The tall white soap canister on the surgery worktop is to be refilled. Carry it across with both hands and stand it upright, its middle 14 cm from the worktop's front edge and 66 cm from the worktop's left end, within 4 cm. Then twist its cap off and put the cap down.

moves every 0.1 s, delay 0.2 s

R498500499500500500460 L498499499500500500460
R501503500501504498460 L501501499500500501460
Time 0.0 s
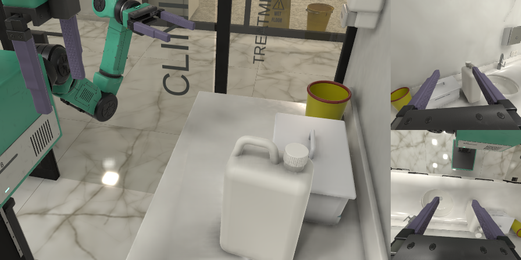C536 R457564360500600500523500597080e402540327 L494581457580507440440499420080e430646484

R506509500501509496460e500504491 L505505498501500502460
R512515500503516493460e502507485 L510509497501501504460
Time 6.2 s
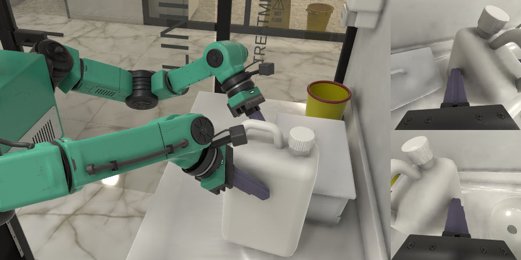C536 R535628375574566513493526404000e439568320 L545628406549566443444474422000e464628472

R472489520 L467490501
R462489524 L457490506e483510516
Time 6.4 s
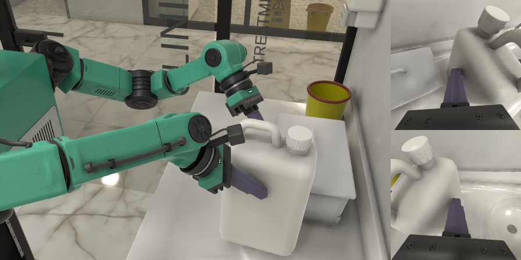C536 R533628376574566513493526404000e438568320 L543627406549566443444474422000e463628472

R456490526 L452491509e479511518
R456492526 L451494509
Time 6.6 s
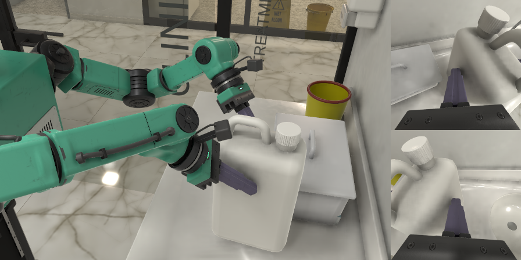C536 R527627378574566513493526404000e436565319 L537626408549566443444474422000e461629476

R457495525 L452497508
R458496524e492488505 L454498508
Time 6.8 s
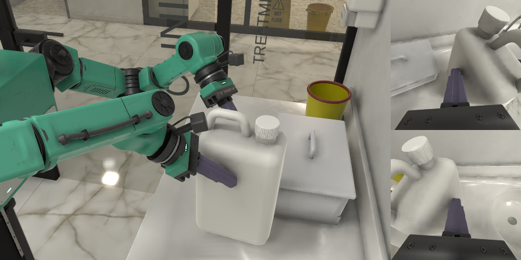C536 R517626382575565513494526404000e433562319 L528625412549565443444474422000e456631481

R464503521e496490508 L459504505
R472514518 L467514502
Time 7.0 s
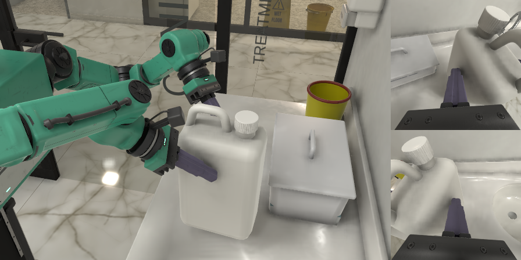C536 R508626385574565513494527404000e431560319 L519625416549565443444474422000e450632486

R483519514 L477521499
R492519511 L487520495
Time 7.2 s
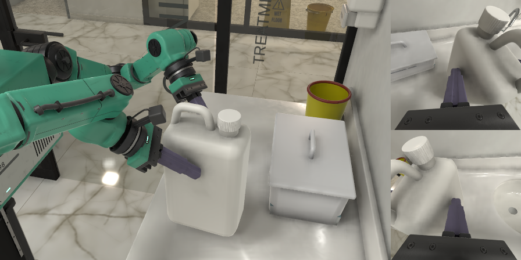C536 R501628388574565513493527404000e430557320 L512627418549565442443474422000e443633490

R498514508 L493516493
R499510507 L494511492e493509495
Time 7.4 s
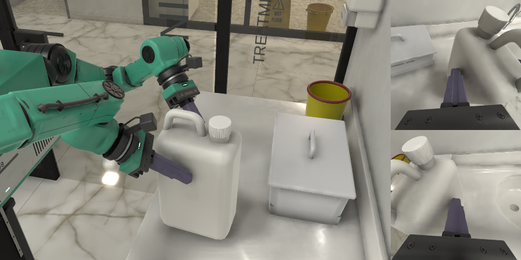C536 R498633389575565513494527404000e431557322 L509632420549565442443474422000e437636491

R499505507 L493506492
R498502507 L492502492
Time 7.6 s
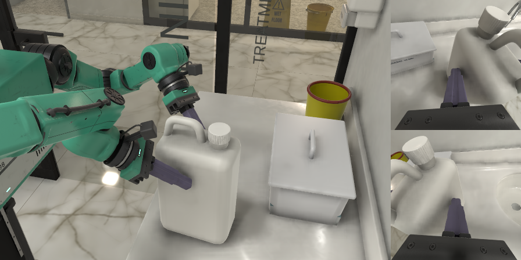C536 R498636389574566513494527404000e433559323 L509636420549565442443474422000e434638491

R499499507 L492500492
hold
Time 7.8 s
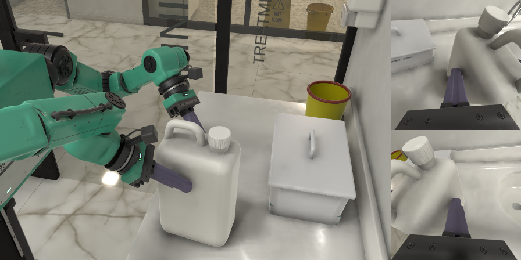C536 R498638389574566513494527404000e434559323 L509638420549565442443474422000e432639491

hold
hold
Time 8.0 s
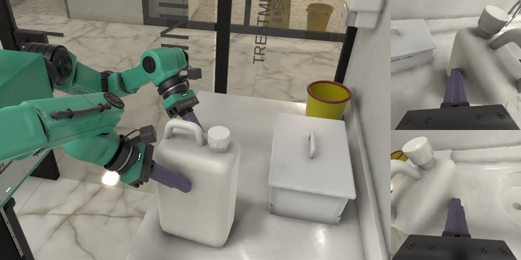C536 R498638390575565514494527404000e435560324 L509638420549565442443474422000e432639491

R499499505 L494498491
R498499502 L496498495
R496498498e496499496 L497498500
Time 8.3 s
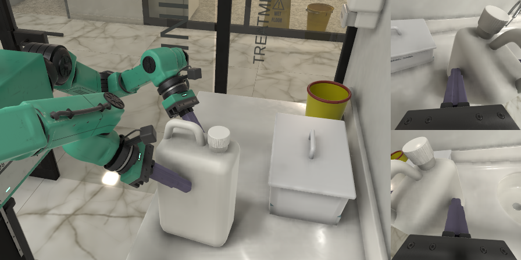C536 R498638389575565514494527404000e435560323 L509638420549565442443473422000e432639491

R494497491e491498490 L500497507
R492494484e486498485 L502494514
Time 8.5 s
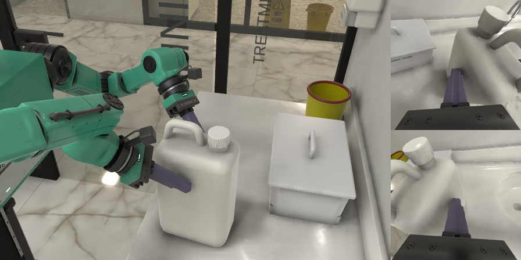C536 R498638389575565515495528404000e434560323 L509638420548565441443473423000e432639491

R493489485500501500500 L503488513502502501500
R496483489498502501500 L504482508506502502500
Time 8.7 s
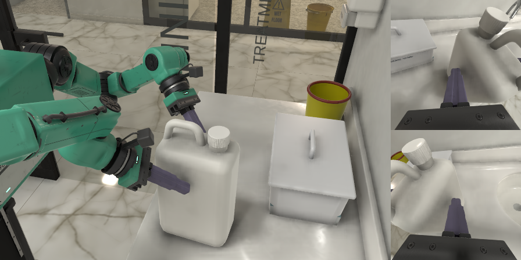C536 R497638387575564516496528404000e433559321 L509638422548565440442472424000e431639491

R498476494496503501500 L507476502511503504500
R498471498495505501500 L509472499514504506500
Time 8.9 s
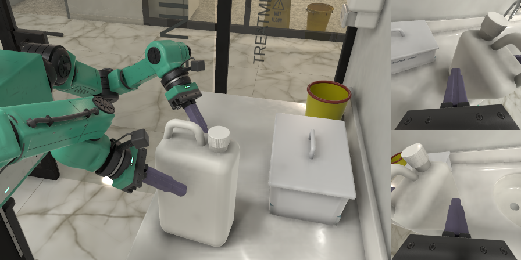C536 R495635384575564515495528404000e429559318 L510635424546566441441473424000e432638492

R498469501495506502500 L511470498515505506500e551463488
R497468503495505502500 L511471496515505506500
